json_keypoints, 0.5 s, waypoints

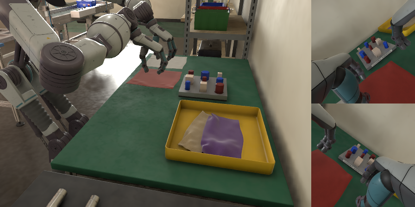R 579 19 913, 1 1 -100, 100 8 1, 40, tips 21 28 153, 30 88 154, 6 88 154. L 587 222 912, 3 -1 -100, -99 14 -3, 40, tips 21 -28 153, 30 -88 155, 6 -88 154. Base. Camera 840 -1034 1303, -20 86 -47, 97 23 0
{"right": {"points": [577.1, 18.7, 1032.5, 548.7, 17.0, 912.1, 608.6, 21.7, 912.9], "thumb": [21.2, 27.8, 153.3], "index": [29.7, 88.3, 154.3], "middle": [5.7, 88.2, 154.5]}, "left": {"points": [584.0, 222.3, 1032.3, 557.6, 225.7, 911.6, 616.8, 217.3, 913.2], "thumb": [21.3, -28.0, 153.1], "index": [30.3, -88.2, 154.6], "middle": [5.8, -88.3, 154.4]}, "base": [0.0, 0.0, 0.000]}

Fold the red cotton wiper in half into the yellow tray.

{"right": {"points": [551.1, 83.2, 985.3, 522.6, 81.3, 865.0, 582.6, 86.1, 865.7], "thumb": [21.4, 27.8, 153.2], "index": [29.6, 88.4, 154.3], "middle": [5.7, 88.3, 154.4]}, "left": {"points": [562.5, 288.9, 985.5, 534.5, 292.2, 865.1, 593.7, 283.8, 866.0], "thumb": [21.5, -27.4, 153.2], "index": [30.3, -88.3, 154.5]}, "base": [0.5, 0.3, -0.001]}
